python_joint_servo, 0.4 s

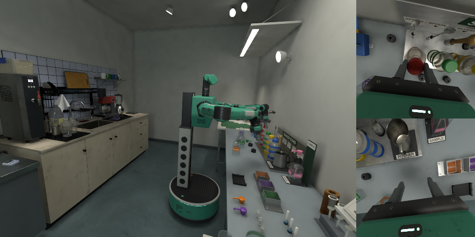R joints 105 69 -107 124 -100 76 -124, 517 -329 218, 26 0 -96, 0 -100 0, 64. L joints 77 38 -70 90 70 -93 46, 692 220 215, 21 0 -98, -3 -100 -1, 43. Torso joints 638. Base. Camera 230 -1617 605, -26 94 -20, 96 28 4
right.servo_j([1.839, 1.206, -1.870, 2.170, -1.743, 1.323, -2.160])
right.gripper.move(0.064)
left.servo_j([1.344, 0.662, -1.225, 1.562, 1.228, -1.628, 0.804])
left.gripper.move(0.043)
torso.move(0.638)
base.move(0.000, 0.000, 0.000)

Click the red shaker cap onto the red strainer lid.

left.servo_j([1.330, 0.658, -1.230, 1.552, 1.216, -1.612, 0.800])
left.gripper.move(0.032)
